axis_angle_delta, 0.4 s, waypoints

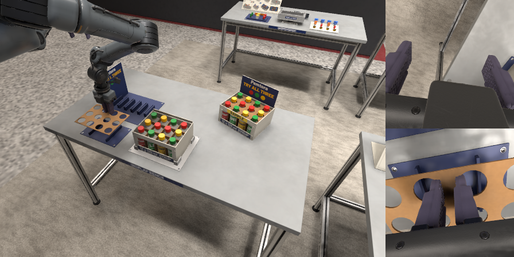R 292 -62 97, 0 1 -100, 9 -100 -1, 17. L 576 393 285, 7 0 -100, 32 -95 2, 94. Base. Camera -284 -867 826, 63 36 -68, 50 -87 1

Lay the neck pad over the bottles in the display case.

right position: 1.3 -5.5 7.3; rotation: -0.02 -1.00 -0.01 1.9; gripper: 0.0
left position: 0.0 0.0 0.0
base: 0.0 0.0 0.0
